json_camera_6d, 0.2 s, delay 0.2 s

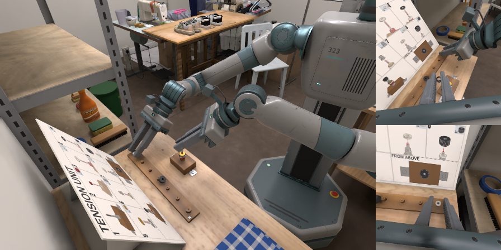R -194 96 802, -56 83 6, -63 -47 62, 28. L -25 61 679, -69 46 56, 21 -62 76, 12. Base. Camera 600, -4 -78 -63
{"right": {"position": [-0.194, 0.096, 0.802], "rotation": [-0.544, -0.311, -0.779, -0.625, -0.468, 0.624], "gripper": 0.028}, "left": {"position": [-0.025, 0.061, 0.679], "rotation": [-0.698, -0.635, -0.330, 0.205, -0.619, 0.758], "gripper": 0.012}, "base": [0.000, 0.000, 0.000]}

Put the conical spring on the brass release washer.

{"right": {"position": [-0.194, 0.096, 0.801], "rotation": [-0.544, -0.311, -0.779, -0.625, -0.468, 0.624], "gripper": 0.028}, "left": {"position": [-0.027, 0.047, 0.708], "rotation": [-0.705, -0.614, -0.354, 0.161, -0.625, 0.764], "gripper": 0.009}, "base": [0.000, 0.000, 0.000]}
